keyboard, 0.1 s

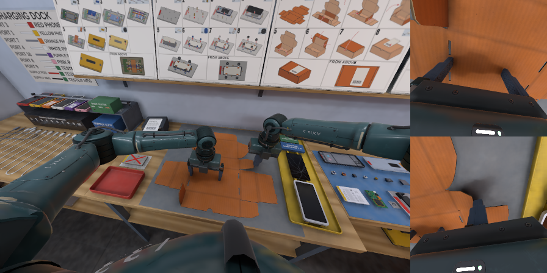R 224 475 382, -7 100 1, 98 7 -17, 0. L 1 496 335, 0 100 1, 98 0 -19, 110. Base. Camera 511, 0 65 76, 100 0 0

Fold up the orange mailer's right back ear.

R> a14 r9 w3 j2
